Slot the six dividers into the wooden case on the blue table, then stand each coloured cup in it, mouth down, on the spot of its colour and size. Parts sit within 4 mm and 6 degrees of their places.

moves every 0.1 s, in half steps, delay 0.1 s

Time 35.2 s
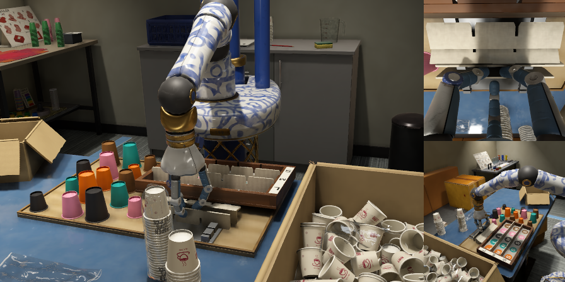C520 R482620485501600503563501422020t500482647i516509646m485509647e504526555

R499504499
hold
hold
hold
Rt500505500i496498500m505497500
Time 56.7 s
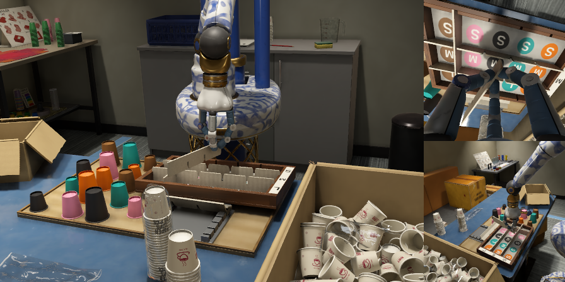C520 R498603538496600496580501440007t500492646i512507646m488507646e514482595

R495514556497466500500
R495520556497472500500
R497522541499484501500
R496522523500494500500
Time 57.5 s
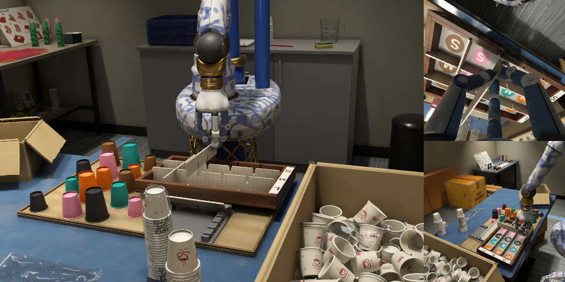C520 R497609552498600492593499463007t500492646i512507646m488507646e508479601

hold
R500506500
R500514500
R500520500500498500500
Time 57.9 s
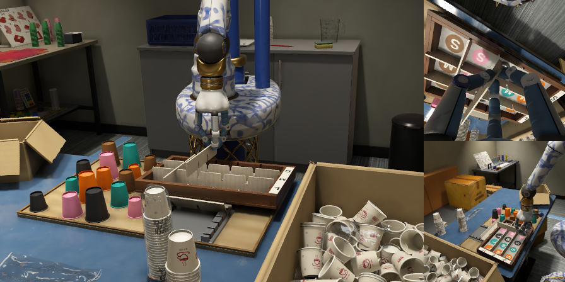C520 R497610552498600492593499463007t500492646i512507646m488507646e508479599

R500518500e506510483
R500510500
hold
R500500500
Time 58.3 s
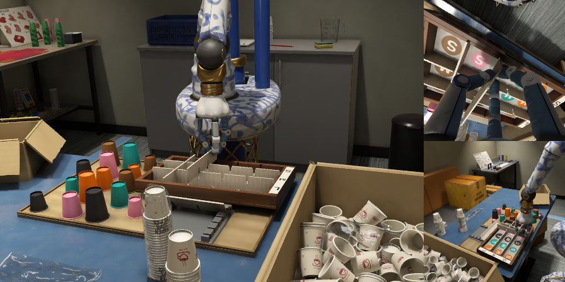C520 R497613552498600492593499464007t500492646i512507647m488507646e509481597

hold
hold
hold
R499500499500500497500
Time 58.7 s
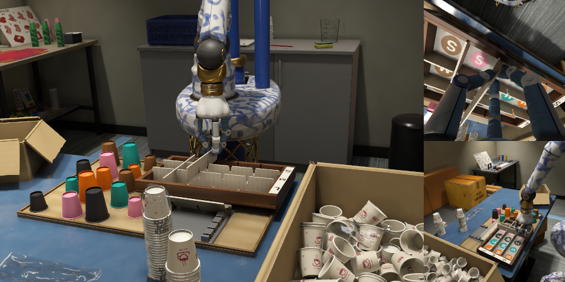C520 R497613552498600492593499464007t500492646i512507647m488507646e509481597

R499504499
R499508499501500499500
R500512500
R499512499
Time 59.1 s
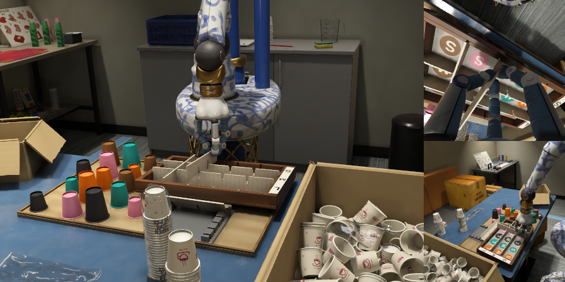C520 R497614552499600493593498464007t500492646i512507647m489507646e508481596

R499512499
R499510499
R501512499
R500510500
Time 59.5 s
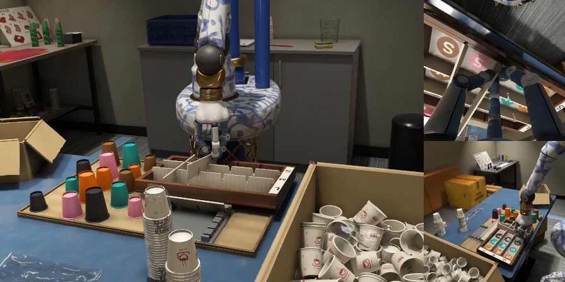C520 R497616552499600493593498464007t500492646i512507647m489507646e508482593

R500510500
R499512499
R500512497
R500512497t500508496i499500500m499500502
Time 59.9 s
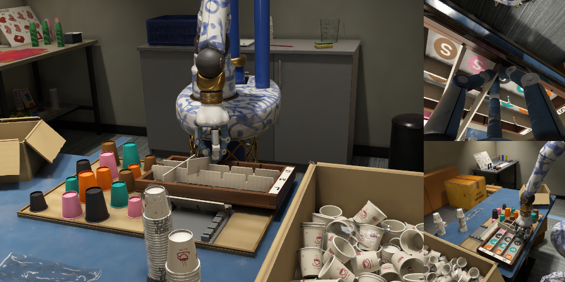C520 R497619552499600493593498464007t500492646i512507647m489507645e508483591

Rt500507497i498500500m499499502
R500500500t500505497i498499499
Rt500504498m497496501
R500500497i498497499m497494500
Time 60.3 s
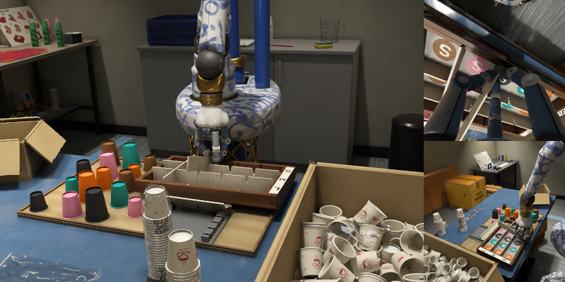C520 R497619552499600493593498464008t500493646i512509647m489508647e507484590

Rt500504498m497494499
hold
hold
hold
hold
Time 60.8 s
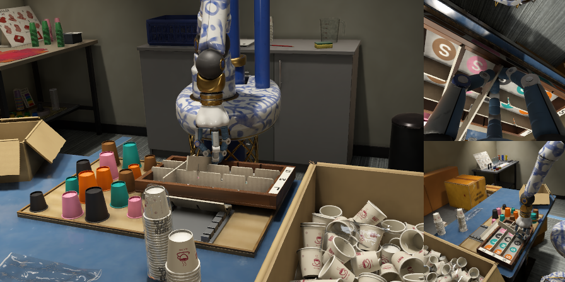C520 R497619552499600493593498464008t500493646i511508647m488508647e507484590

R499498499501498499500
R497496500504498496500
R499494499507498496500
R499494499510500496500
R499494499514500495500
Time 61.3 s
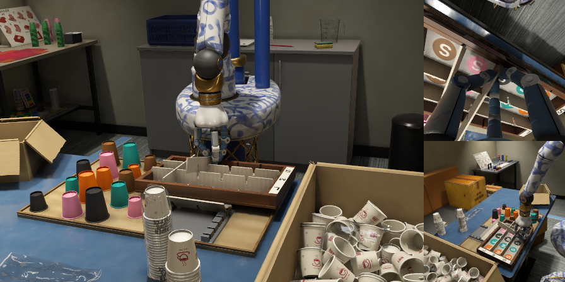C520 R497618552502600497594497466008t500493646i511509647m487507647e507484590

R499494499516500493500
R499494499514500495500
R499494499513500496500
R499496499511500495500
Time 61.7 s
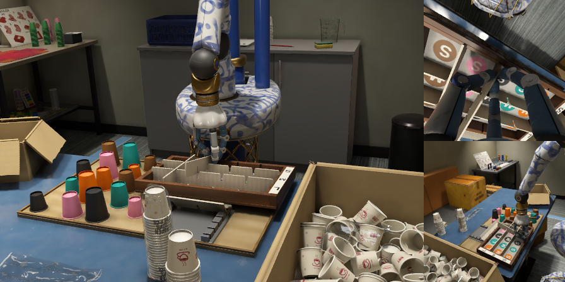C520 R497617552505600507594497465008t500493646i511509647m487507647e506486587

R499498499510500496500
R499498499507500496500
R500498500506500497500
hold
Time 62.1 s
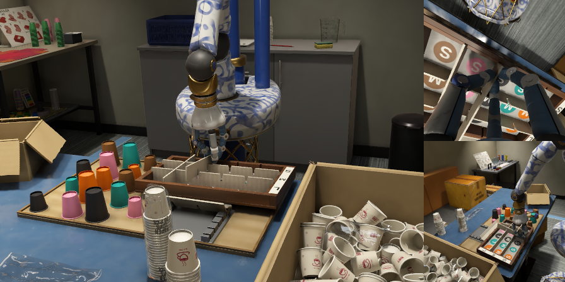C520 R496617551508599513594497465008t500493646i511509647m487507647e506487585

R500500500
hold
hold
Rt500509495i499495499m505497499
Rt500510495i498493499
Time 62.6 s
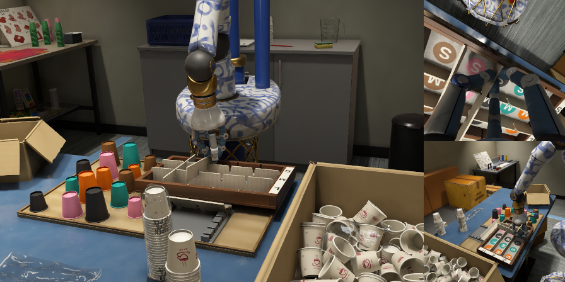C520 R497617551509599514594497465008t500493646i511509647m487507647e506487585

Ri498491499
Rm504495498
Ri496490496m504493497
Rm504491496
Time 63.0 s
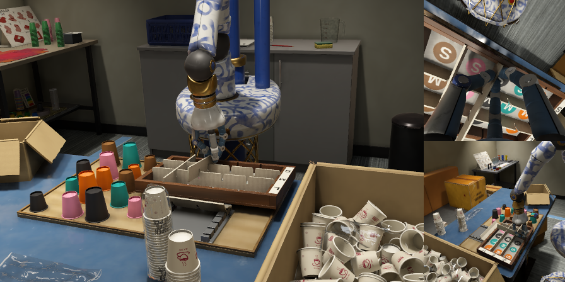C520 R496617551509599514594497465007t500493646i511508648m489508648e506487585

hold
hold
Ri499498498m501498499
Ri498498498m501497498
Ri498497498m502495498
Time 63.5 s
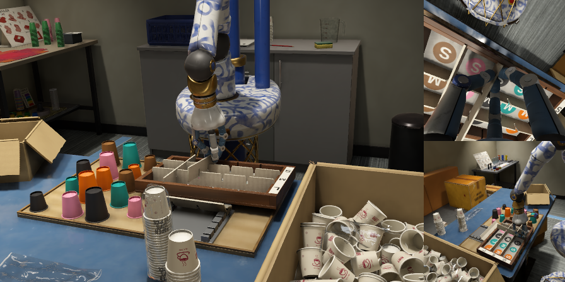C520 R497617551509599514594497465007t500493646i511508647m489508647e506487585

Ri497493497m502492497
Ri496490496m503490496
R500498500500500497500m504490496
R499498499502502496500
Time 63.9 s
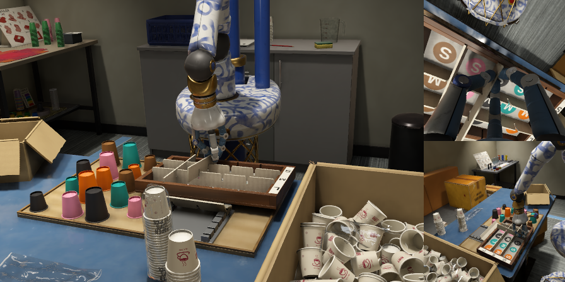C520 R497617551509599514594497465006t500494646i511508647m489508647e506487585

R497498500504502496500
R499498499507502496500
R499498499506500497500
R499498499506500497500
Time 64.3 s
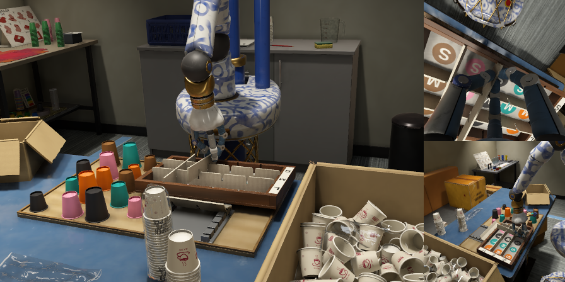C520 R496616551512598518593495464006t500493646i511507647m489508647e504488583

R499498499506500497500
R499498499506500497500
R499500499504500499500
R500500500504500499500
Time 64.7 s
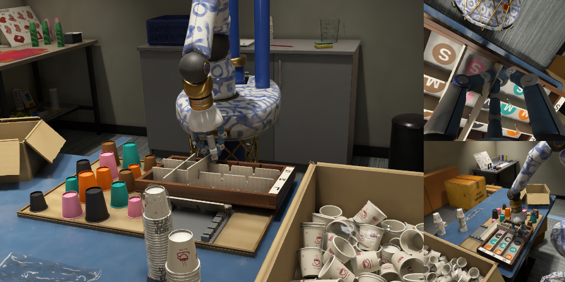C520 R496616551513597521593495464006t500493646i511507647m489508647e504489582

R500500500
hold
hold
R500500500500502500500
R501500501499504501500
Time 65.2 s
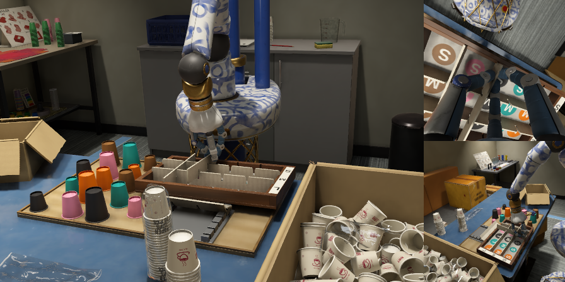C520 R496616551514597522593495464006t500493646i511507647m489508647e504490582

hold
R503500503
R501500501503500497500
R500498500506500497500
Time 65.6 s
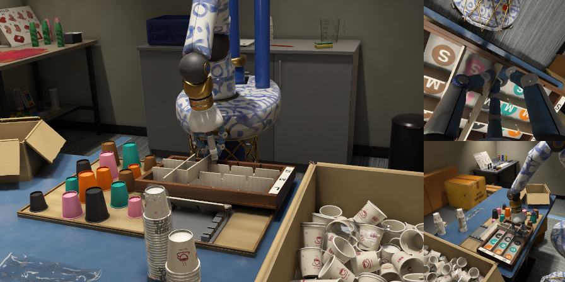C520 R497616551513597521592495462006t500493646i511507647m489508647e504489582

R497498500506500497500
R499500499506500497500
R499500499506500497500
R499500499506500497500
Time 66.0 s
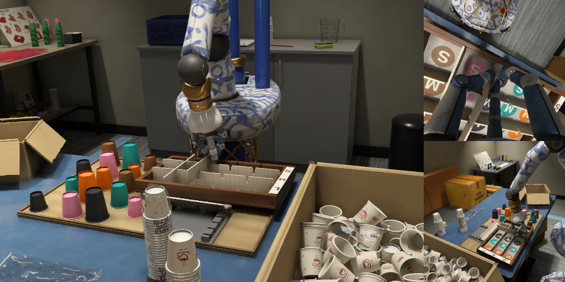C520 R496616551515596525592495462006t500493646i511507647m489508647e504490581

R499500499504500499500
R499502499504500499500
hold
R500500500
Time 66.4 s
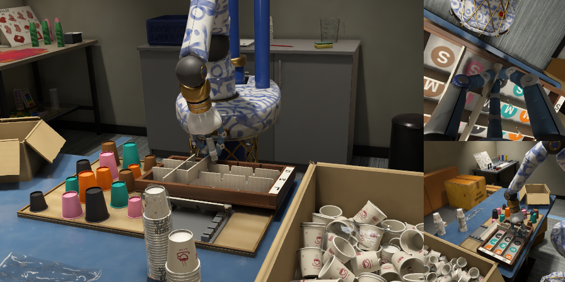C520 R496616551516595528592495462006t500493646i511507647m489507646e503492579

hold
hold
Rt500507497i499499500m503494498
Rt500502499m501498499
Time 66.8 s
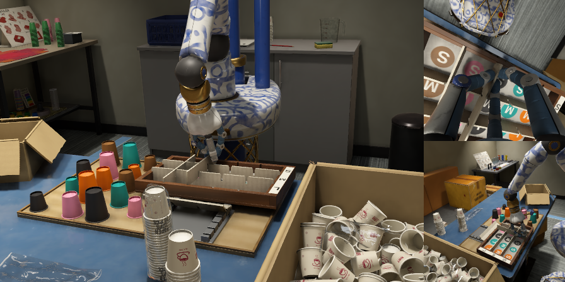C520 R496616551517594528592495462006t500493646i511507647m489507646e503492579

Rt500499500i501500500m499500500
Rt500499500m499500500
Rt500498500i502500500m498500500
Rt500498500i503501500m497501500
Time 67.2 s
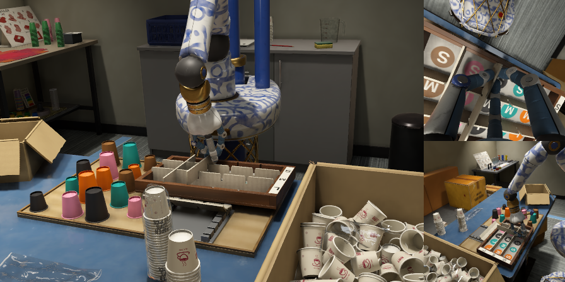C520 R496616551517594528592495462009t500491646i512508647m489509647e503492579

Rt500493500i506502500m494502500
Rt500492500i505502499m493502500
Ri502501499m496501500
Ri499499500m499500500
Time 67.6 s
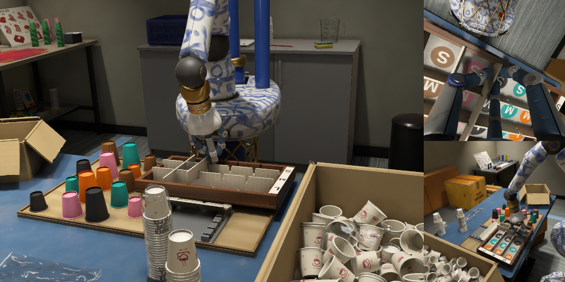C520 R496616551517594529592495462019t500486647i516510647m484510647e503492579

Rm502499500
Ri499499500
hold
hold
R499496493494500503500
